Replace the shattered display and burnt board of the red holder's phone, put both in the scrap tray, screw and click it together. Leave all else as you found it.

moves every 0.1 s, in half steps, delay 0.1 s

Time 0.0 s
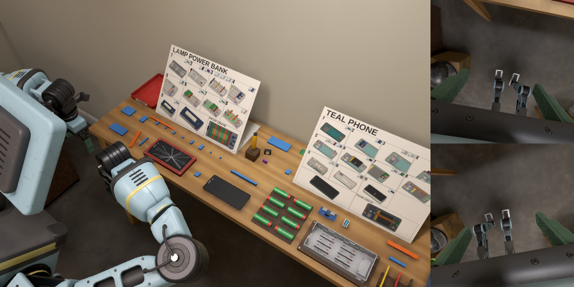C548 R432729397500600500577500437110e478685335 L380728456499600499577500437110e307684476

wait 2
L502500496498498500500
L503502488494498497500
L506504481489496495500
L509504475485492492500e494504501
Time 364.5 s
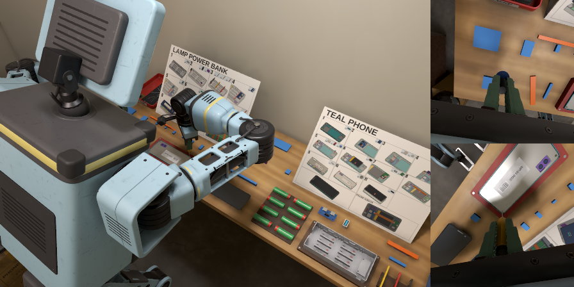C548 R470749471500600499476501597013e524682417 L400752524500600499581500441010e325696511

R502506498498616500500
R502506498496616499500
R501506496498616500500e498512500
R501506496498616500500
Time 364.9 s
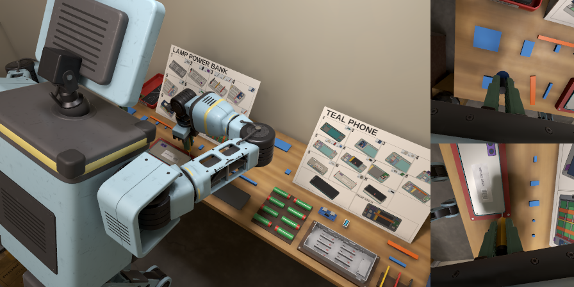C548 R470749471501600500565499576013e524685416 L400752524500600499581500441010e325696511

R502506496498618502500
R501506496498618502500e498516498
R500506498496618501500
R500506498496616501500
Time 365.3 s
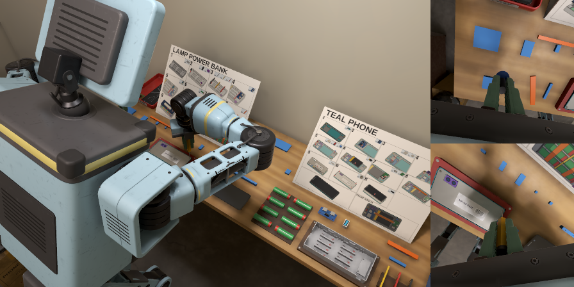C548 R470749471501600501600499499013e524688415 L400752524500600499581500441010e325696511

R501506496498616502500e498516498
R498508498498616500500
R500508498498616502500
R500508498498616502500e497518496
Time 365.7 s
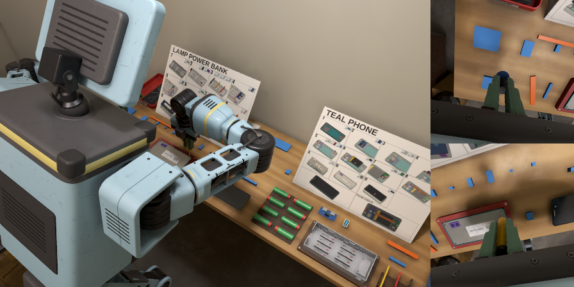C548 R470749471501600500573499431013e523690415 L400752524500600499581500441010e325696511

R500508500498610502500e499516496
R498508500498570500500
R498506498500526500500
hold
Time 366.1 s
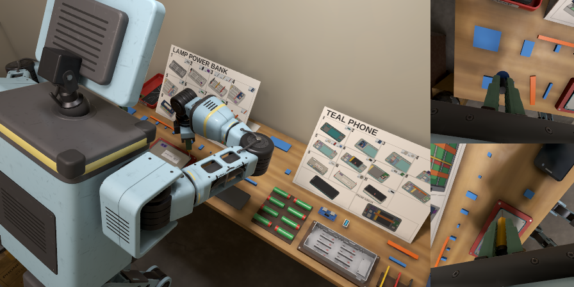C548 R470749471501600499510499401013e523693415 L400752524499600499581500441010e325696511

hold
R500502498
R500496500498492502500
R498496500498452500500
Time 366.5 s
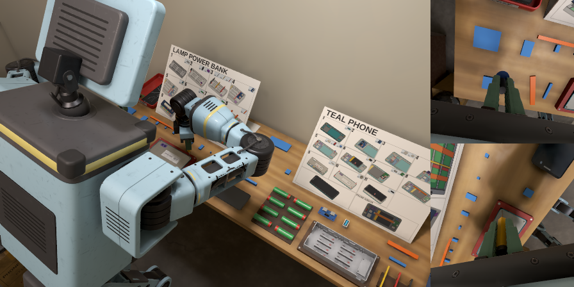C548 R470749471501600500509500400013e523693414 L400752524500600499581500441010e325696511

R498496498500410500500
R498498498500390500500e504480501
R500500498500386500500
R500500500500384500500
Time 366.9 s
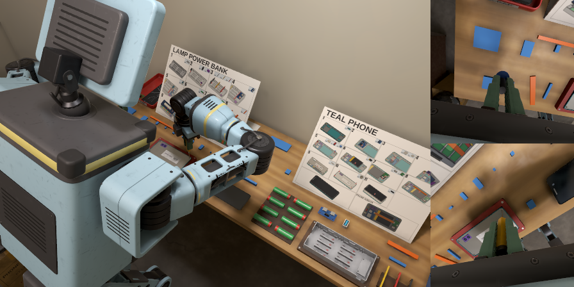C548 R470749471501600499559499419013e523691415 L400752524500600499581500441010e325696511

R502500500500384500500
R502498500500386500500e504482502
R502500500500386500500
R500500500500386500500
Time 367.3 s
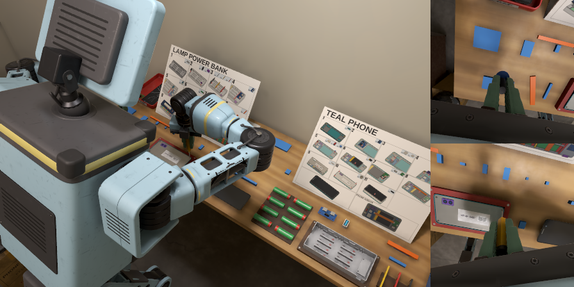C548 R471748471501600499600499492013e524687415 L400752524500600499581500441010e325696511

R500500502500386500500e502484502
R502500500502384500500
R502500500502384500500
R500500500500384500500
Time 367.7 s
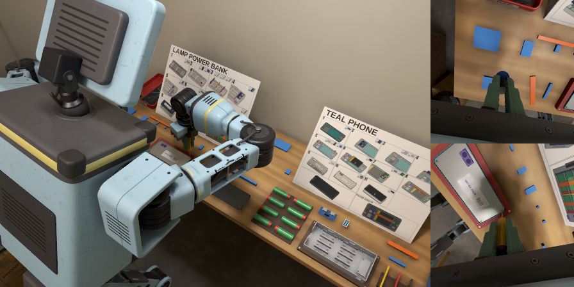C548 R471749471501600499572500570013e524684416 L400752524500600499581500441010e325696511

R498500500500386498500e498484504
R500500500502384498500
R500498502502384500500
R500502500500384500500
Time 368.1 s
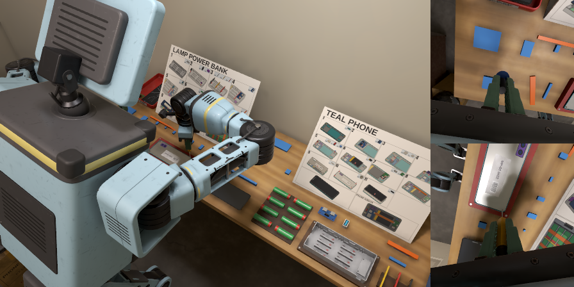C548 R471748471501600500494500600013e524682416 L400752525500600499581500441010e325696511

R500500502500384500500e499488506
R500500502500384500500
R500498502500384500500
R500498500502386500500e498488502
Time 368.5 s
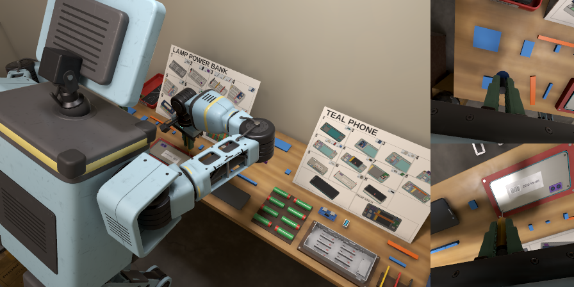C548 R471749471501600499414501552013e524680417 L400752524500600499581500441010e325696511

R500502498502394500500
R500504500502432500500
R500510500500482500500
R500506500500542500500
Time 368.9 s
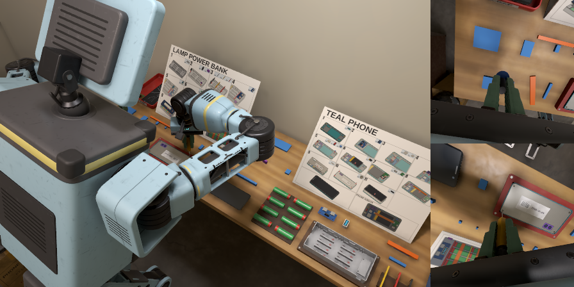C548 R471749471501600500400500494013e524679417 L400752524500600499581500441010e325696511

R500504500500590500500
R500504500500612500500e500508500
R502504500498618500500
R502504500498618500500
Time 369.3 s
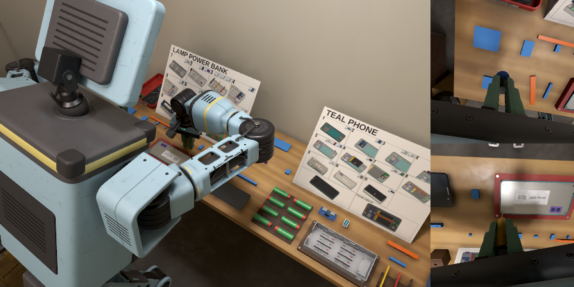C548 R471749471501600500411501545013e524680417 L400752524500600499581500441010e325696511

R502504498500618500500e500510498
R502504498500618500500
R502504498498616500500
R502504498498618500500e498510500
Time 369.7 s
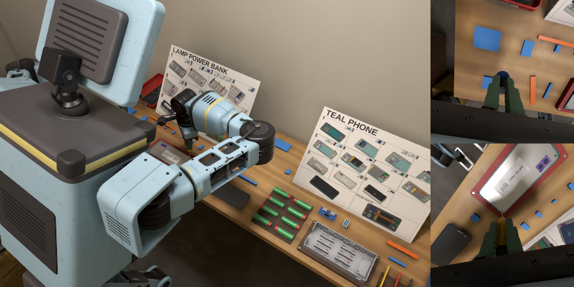C548 R471749471500600500486500599013e524683416 L400752524500600499581500441010e325696511

R502504498498618500500
R502504496498618500500
R501504496498618500500e498514500
R500504498496618499500
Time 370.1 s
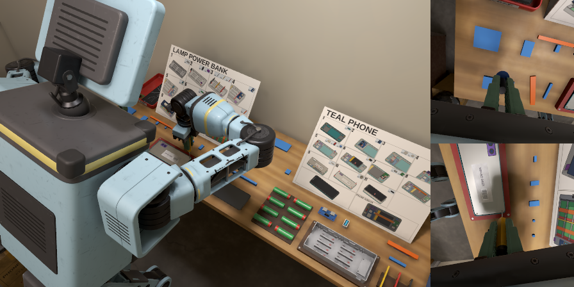C548 R470749471500600501566499575013e524686415 L400752524500600499581500441010e325696511

R502504498496618501500
R502504496498618502500e498514498
R501504496498616500500
R499504496498616500500
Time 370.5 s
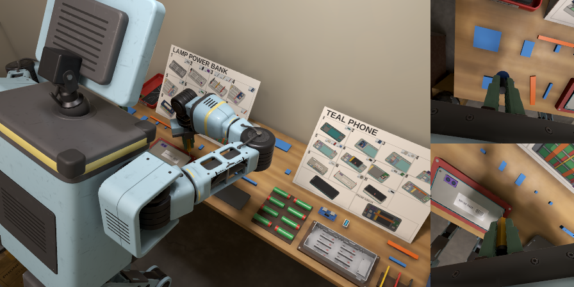C548 R471749471500600500599500510013e524688415 L400752524500600499581500441010e325696511

R500504498496618501500e496516499
R501504496498618502500
R498504498498618500500
R498504498498618500500e496518498
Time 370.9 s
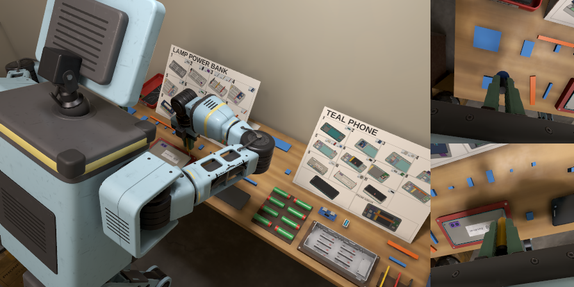C548 R470749471501600500566500425013e523692415 L400752524500600499581500441010e325696511

R500504498498610502500
R500504498500570502500
R500504498500528502500
hold
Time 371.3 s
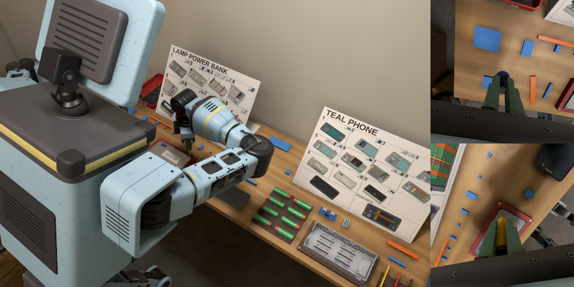C548 R470749471501600500510500401013e523694414 L400752524500600499581500441010e325696511

R500504500498502500500
hold
hold
R500500498
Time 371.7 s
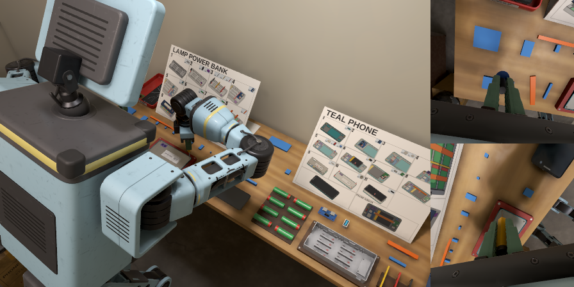C548 R470749471501600499508499400013e522694414 L400752524500600499581500441010e325696511

R500496498500492500500
R500496498500452500500
R500496498500410500500e503480504
R500498498500390500500
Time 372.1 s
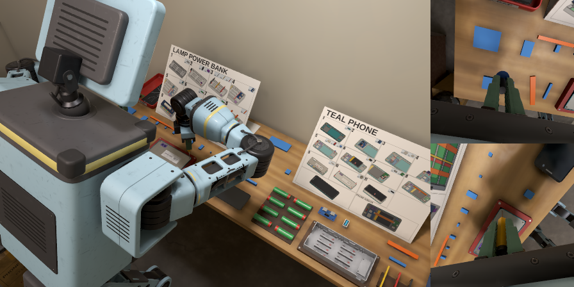C548 R470749471501600500531499405013e523692414 L400752524500600499581500441010e325696511

R500498502500386500500
R500500500500386500500e501482504
R500500500500384500500
R500500500500384500500
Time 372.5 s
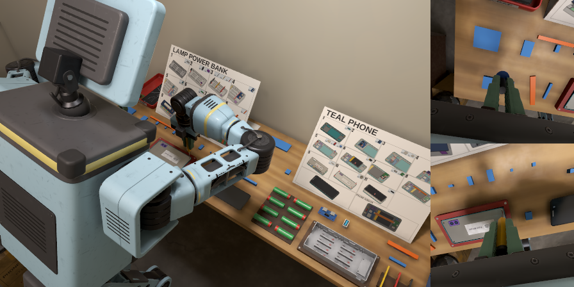C548 R470749471501600499587499451013e523690415 L400752524500600499581500441010e325696511

R500500500500384500500
R502500500502386500500e502482502
R502500500502386500500
R502500500502384500500
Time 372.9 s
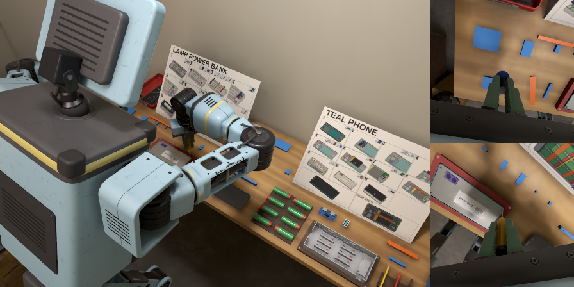C548 R471749471501600499590500544013e524686415 L400752525500600499581500441010e325696511

R500500500500384500500
R498500500500386498500e499484504
R498500500502386498500
R500498500502386500500
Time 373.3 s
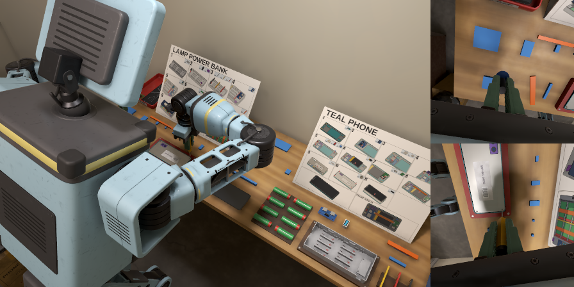C548 R471749471501600499526500597013e524683416 L400752524500600499581500441010e325696511

R500500502500384500500
R502500502500384500500e497486506
R500500502500384500500
R500498500502384500500
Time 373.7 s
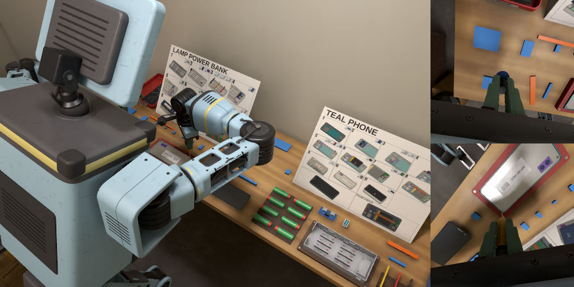C548 R471749471501600499444501583013e524681416 L400752524500600499581500441010e325696511

R498500500502386500500e500490502
R500500500502384500500
R498500502500392498500
R500506500500434500500
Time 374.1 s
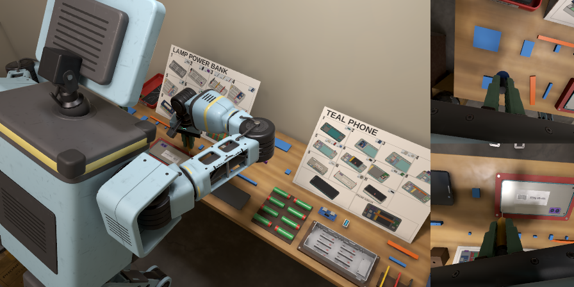C548 R471749471501600499401501512013e524680417 L400752524500600499581500441010e325696511

R500508500500484500500
R502508500500544500500
R502506500500590500500e500504500
R502504500500612500500
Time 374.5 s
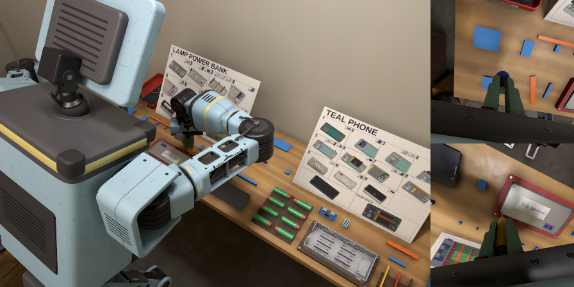C548 R471749471501600499401501516013e524680417 L400752524500600499581500441010e325696511

R502504500500616500500
R502504498500618500500
R502504500498618500500e500508498
R502504498498616500500
